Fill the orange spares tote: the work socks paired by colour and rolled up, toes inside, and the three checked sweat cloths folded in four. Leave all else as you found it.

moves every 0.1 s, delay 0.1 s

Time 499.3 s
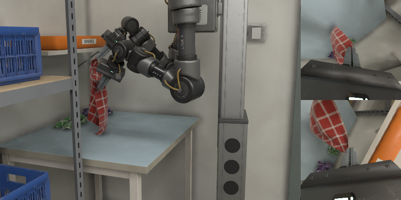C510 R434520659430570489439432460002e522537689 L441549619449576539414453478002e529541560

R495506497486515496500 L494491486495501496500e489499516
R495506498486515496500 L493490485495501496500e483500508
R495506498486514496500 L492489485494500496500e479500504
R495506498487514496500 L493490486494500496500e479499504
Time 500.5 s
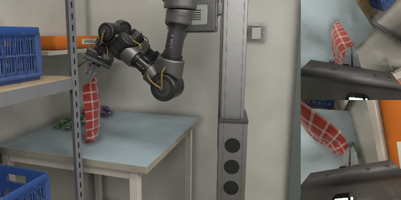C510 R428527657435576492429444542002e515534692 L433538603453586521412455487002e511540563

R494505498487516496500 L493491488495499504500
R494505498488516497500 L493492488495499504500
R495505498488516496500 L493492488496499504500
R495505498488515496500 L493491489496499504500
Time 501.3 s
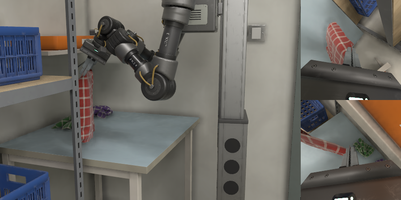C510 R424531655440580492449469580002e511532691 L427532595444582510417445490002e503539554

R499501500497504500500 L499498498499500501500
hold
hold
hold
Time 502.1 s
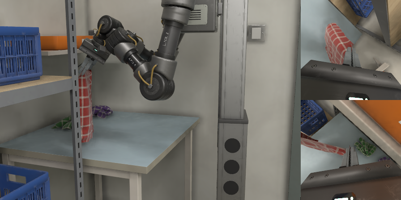C510 R423531655440579492452471583002e511532691 L427531594444582510417444491002e502539553

hold
hold
hold
hold
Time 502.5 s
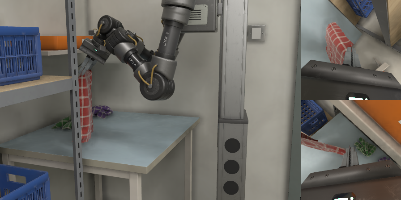C510 R423531655440579492452471583002e511532691 L427531594444582510417444491002e502539553

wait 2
R500500501500500499500 L501500500
R503501505 L504501499501500499500
R508503508500500498500 L509504498502501498500
R516508509501500498500 L517508498504501496500
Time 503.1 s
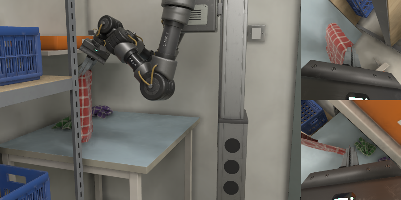C510 R424532656440580492451472583002e512533691 L428532594444582510417445490002e504539553

R523513508501500497500 L523512499505502496500
R527516506500499496500 L527515500505502495500
R528517504500499496500 L528517501505502494500
R528518503501499496500 L528517500504501494500
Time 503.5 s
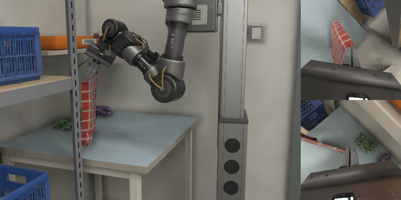C510 R433536658444582491449474582002e521536693 L437537594450585517413451489002e517541556

R527519503501499496500 L527518500504501494500
R526520504501499494500 L526519501501501495500
R526521503501499494500 L526520501499500495500
R526521503502499493500 L526520500497500495500
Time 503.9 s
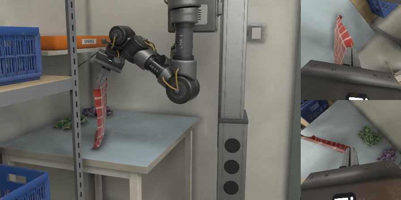C510 R442543659448585491447476581002e527538695 L446543595456587522410458489002e526541556

R526522503502499493500 L526521500497500495500
R526522504502499493500 L526521500497500495500
R526522503502499494500 L526521500497500494500
R526521503502499494500 L526521500497500494500
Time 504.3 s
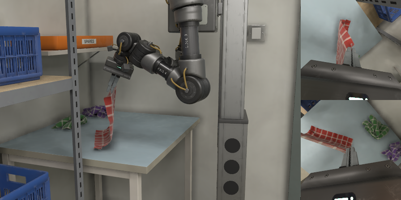C510 R453552660457590491443481580002e537540697 L457552595462591518407464490002e536540549

R526521504501499493500 L526521501497500494500
R526521503501498493500 L526521501498500494500
R526522503502498494500 L526521500498500494500
R525521503503499494500 L526521500499500494500
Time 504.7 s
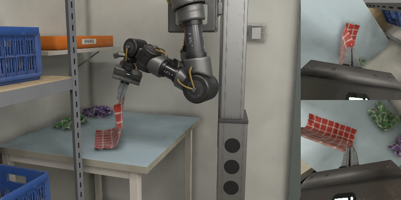C510 R462559660464593491440484579002e544540697 L466559596469594515405470491002e540539546

R526522504502499494500 L526521501499500494500
R526522503502499494500 L526522501499501493500
R526522503502498494500 L526521500499501493500
R526520503502498494500 L527520500499500493500
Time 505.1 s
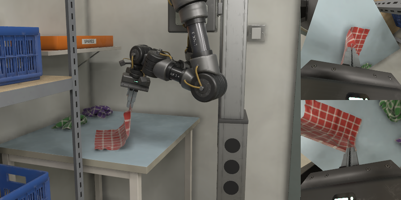C510 R472567661471596493438487577002e552540699 L476567597477596514403477492002e546537542

R528519503502498494500 L528519501499500493500
R528518504502498495500 L528518501499501493500
R528517504502498495500 L528517501500501492500
R524514503501498496500 L524513500500500494500
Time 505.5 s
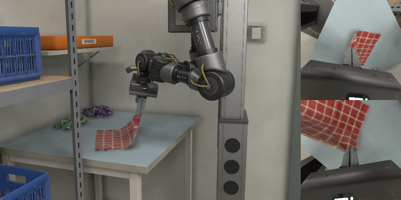C510 R484575662479598494435491575002e562539702 L488575597487598514401488493002e554535541

R518510502 L519510500500500495500
R511507502501499498500 L511506499
R506504502 L506504499500500498500
L502502499
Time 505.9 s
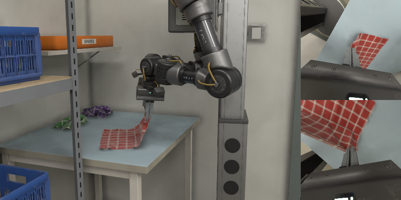C510 R490578662482598494433493574002e566539702 L494579598492599514400493493002e558534541

R501502502 L501501499499500499500
R500501502
hold
hold
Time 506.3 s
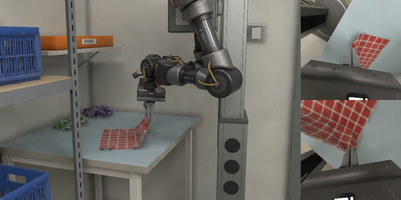C510 R491579662483598494433493574002e566539703 L495579598493599514400494493002e558533541

hold
hold
R494502502501501499500 L494501498499500500500
R488503501501503498500 L487502498497500500500
R479505500502505496500 L479504497496500499500
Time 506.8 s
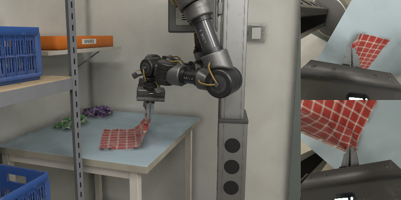C510 R489580662484599495434494575002e564539701 L493579598493599513400494494002e557534543

R473506499502506495500 L473506496494500498500
R469507499502506494500 L470507495494499498500
R470507499501507494500 L469507495493499499500
R471509498501509495500 L471509495494500497500
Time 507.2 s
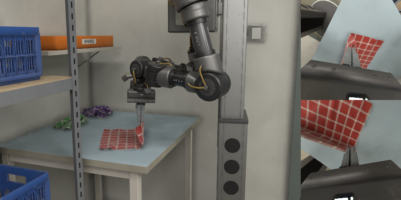C510 R478582661491600497440497580002e552541694 L483582597496600506400496493002e547538548

R472511498501511496500 L472511494494500496500
R472513497501513497500 L473513495495500494500
R473514497501513497500 L472514495495500494500
R473515497501514497500 L472514495496500494500
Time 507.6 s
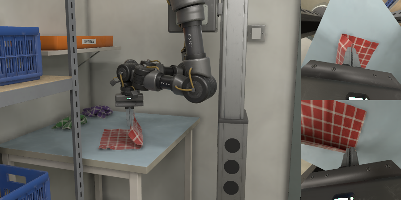C510 R468587660496600499454500589002e541541687 L472587595503600499400503494002e536541555

R473515497501514498500 L473515495496500494500
R473516497501514498500 L474515496497500494500
R474516498501513499500 L475515496497500495500
R479513499500512499500e476494486 L479513497498500496500
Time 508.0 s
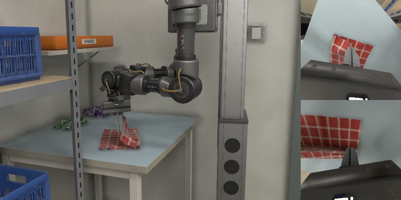C510 R458593658500600500470500596002e531539681 L462593593511599495401511493002e525541561

R484509499500509500500 L484510498499500497500
R490506499501506500500 L490506499
R495504500 L495503499499500499500
L498501500
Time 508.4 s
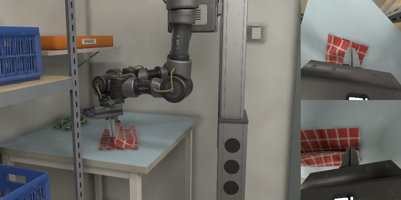C510 R453596658500600500479500598002e526538678 L457596593514599494401514493002e520541563

hold
hold
R500500500
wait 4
R497501501500501501500 L497502500
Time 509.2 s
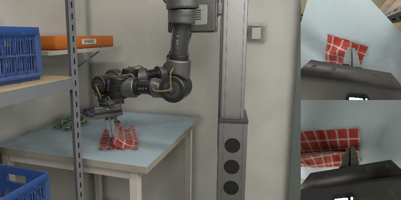C510 R453596658500600500479500598002e526538678 L457596593514599493401514493002e519541563

R493504501501503502500 L494504500
R489507502502504504500 L489507501
R486509503502504505500e496499498 L486508502500500499500
R485510503502505505500e496498498 L485510502
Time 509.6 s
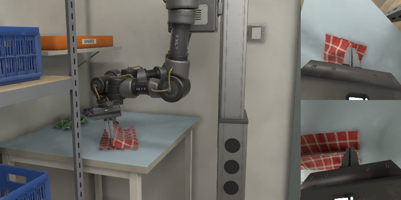C510 R450598658497600502483498599002e524537676 L454598593515599493401514493002e515541564

R485511503502505505500 L486511502500500499500
R486512503502506504500 L487512502
R488513503502506503500 L488512502
R490511502501505503500e494498497 L491511501
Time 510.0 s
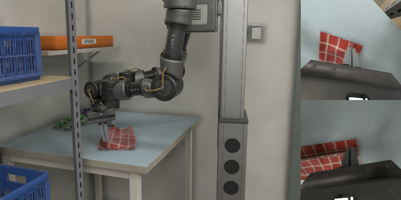C510 R444603660491600504491495599002e522536674 L449603594516598493401515493002e510540566

R493508502501504502500e497499501 L493509501
R496505502e498500502 L496505501
R498503502500501501500e498500501 L498502501
Re500500501 L499501500
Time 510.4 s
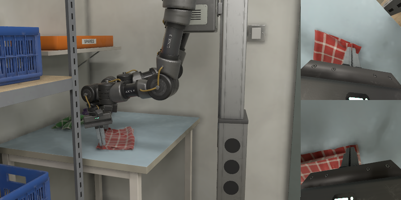C510 R442605660489599506495494600002e520536674 L446606594516598493401515493002e507540566

hold
R500500500
hold
hold
R494503500500498506500 L497501500
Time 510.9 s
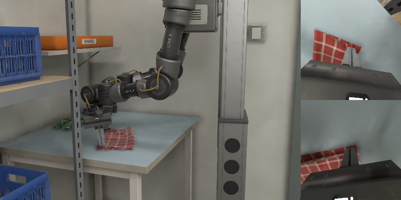C510 R441606660489599505495494600002e521536674 L446606594516599493401515493002e507539566

R490505500499496512500 L495502499
R491505500499496512500 L494502499
R494503500500497509500
hold
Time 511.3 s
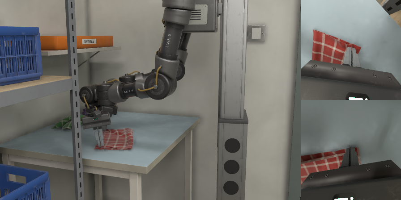C510 R438607660476597504492494600002e525537674 L444607594516599493401515493002e505539567

R498501501
hold
hold
R500500500500500500500
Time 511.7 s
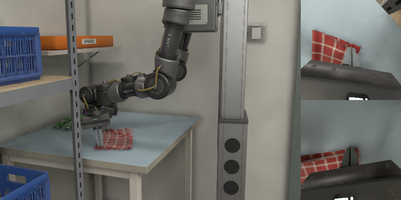C510 R438607660474596504491494599002e525537674 L444607594516599493401515493002e505539567

hold
hold
R499501504500500500532 L498500500500500499520
R498501508 L497500499
R498501510501500500500e499500500 L496500500
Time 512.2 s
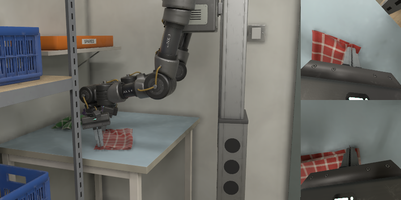C510 R438607660474596503491494599003e525537674 L444607594516598493401516493002e505539567

R499501508e499500498 L497500500
R499501505e499500498 L497500500
R500501504 L498500500
hold
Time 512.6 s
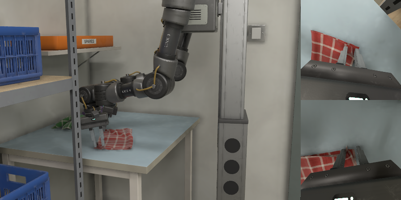C510 R437607664474596504491494599034e525537674 L443607594517598493402516493022e503539567

hold
hold
hold
R499497502 L494498499501500502500
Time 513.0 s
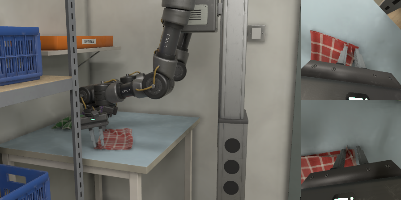C510 R437607664474596504491494599034e525537674 L443607594517598493402516493022e503539567

R498491503501499499500e499500499 L487496499502500503500
R499482504501495498500e499500501 L483490497502502504500
R501475504501491497500e500500503 L483485497503503505500
R505472504502486496500e501500509 L487480495503505507500
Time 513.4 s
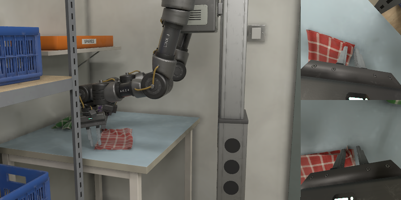C510 R437603665475597504487493599034e525537675 L438604594513599495401512495022e502539567

R508472502502483496500 L492478496503507507500
R514475502502481496500 L501479499502512506500
R518481503502481497500 L507480504502516505500
R520484504502481497500 L512481506502518504500
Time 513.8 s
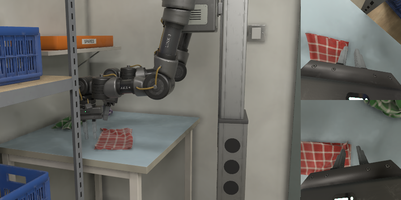C510 R440593666479598502468492594034e526538679 L435597592504600498400504504022e505539566

R521485504502481497500 L512481507502518504500
R521485504502481497500 L513482506501518503500
R520486503502481497500 L512482506501518503500
R517488503502484497500 L510485505501516503500
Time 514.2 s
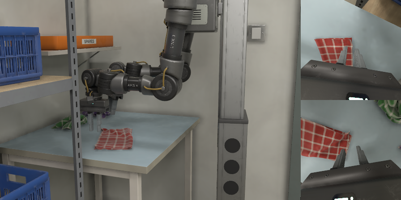C510 R449587668483599499442490581034e534540685 L440589595498600500405498532022e513540567

R512490502502488498500 L507489504501512502500
R508494501501493499500 L504493502500507501500
R504497501500496499500 L502496501500504501500
R502499500 L501498501
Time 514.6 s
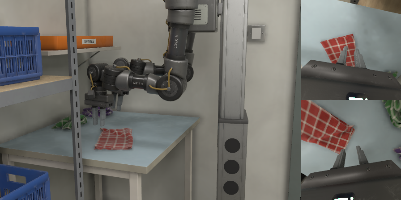C510 R453583669485599499430490571034e535540687 L443585596496600501411495545022e516540568

hold
hold
hold
R501500499501496500535 L500500502500502500540
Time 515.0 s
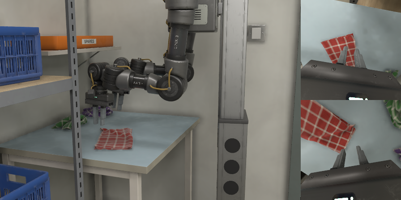C510 R454583669486599499429491570034e536540687 L443584597495600501411495546022e516540568

R502501496501492500500 L500501503500504500540
R503501493501487500500 L500501506500506500540
R505501492501483500500 L499502507500507499540
R505501491502481500500 L499502508500508499529
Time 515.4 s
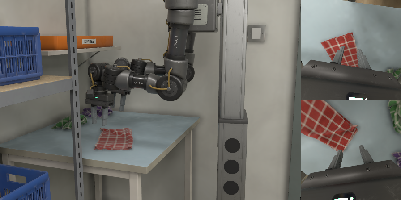C510 R455583666486599498419490558066e537540686 L443585599495600502415495552054e516540569

R506502492502481500500 L499502508500508500500
R506502491502481500500 L499501508499508500500
R506502491502480500500 L499501508499508500500
R505501490502480500500 L499501508500509500500
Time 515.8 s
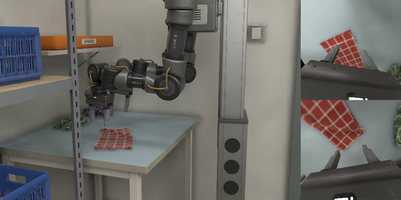C510 R457584663487599497407488535069e539541684 L443585602496600501421496561069e514540570

R505501491502481500500 L499502508500509500500
R506501491502481500500 L499502508500508499500
R506502491502481500500 L499502508499508499500
R506502491502480500500 L499501508500508500500
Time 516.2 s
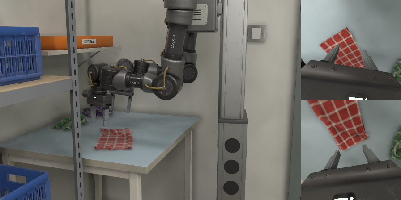C510 R459584660487599497401488512069e540541684 L442586604497600502427497569069e512540571

R506502491502480500500 L499502508500508500500
R506501491501481500500 L499502508500508500500
R506501491501481500500 L499502508499509500500
R505502491502481500500 L499501508499509500500
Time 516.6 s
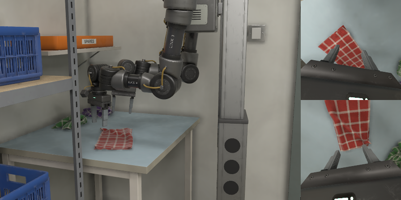C510 R461585656488599496402488485069e541541682 L442587608497600501436497576069e511539572

R505502492502481500500 L499501508500508499500
R506502492502481499500 L499501508500508499500
R506502492502481499500 L499502508500508499500
R506503490502481500500 L500503509500508500500
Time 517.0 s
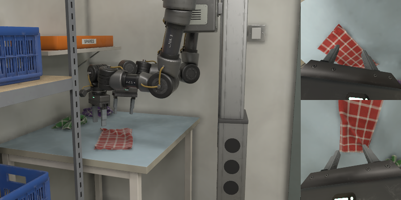C510 R464586653490599496410489457069e542541680 L441587611498600501446498584069e508539574

R505504489502480500500 L499504509500508500500
R505506488502480500500 L500505509500509499500
R505507487502481500500 L500507509500509498500
R505508487502481500500 L501508510500508498500
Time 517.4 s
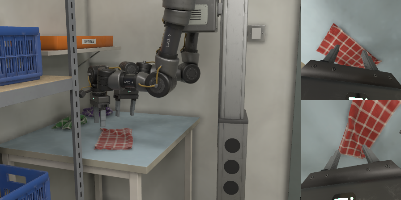C510 R466588648491600496425491435069e542541680 L441589615500600501456499590069e506538575

R504509487502481500500 L500508510500508498500
R504509487502481501500 L500507510501508498500
R504509486502481501500 L501508510501508498500
R504509487502480500500 L501508510500508499500
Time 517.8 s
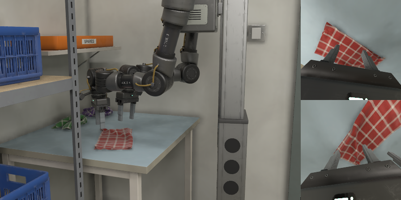C510 R467592643491600497444492417069e541541680 L441593619503600501466500594069e503537577

R504509487502481500500 L500508510500508499500
R505509487502481500500 L500508509500509498500
R505509487502481500500 L500508510501509498500
R505508487502481500500 L500507511501508498500
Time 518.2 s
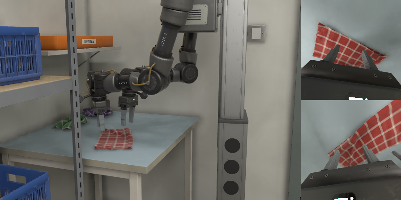C510 R469595638492600498468495405069e539540680 L441596622505600501477500597069e499536578

R504508487502481500500 L501508510500508498500
R504509486502481501500 L500508510500508499500
R504509487502481500500 L500507509500508499500
R504507490502484500500 L500506507501507499500
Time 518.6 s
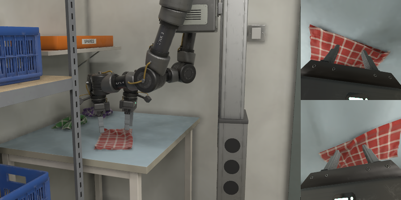C510 R471599633492600499493498400069e536540680 L442599626507600500488501599069e495534579

R502505492501488500500 L500504506501505499500
R502504495501493500500 L501503504500503499500
R501502496501496500500 L501502503
R501500498500498500500
